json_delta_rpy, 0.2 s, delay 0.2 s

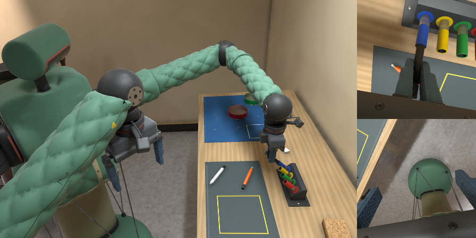R 541 45 330, 0 0 -100, 0 -100 0, 110. L 601 528 99, 0 0 -100, 71 -71 0, 10. Camera 974 -157 759, -67 52 -54, 65 75 -9

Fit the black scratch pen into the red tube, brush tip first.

{"left": {"position": {"x": -11.0, "y": -11.4, "z": 15.8}, "grip": 0.00}}
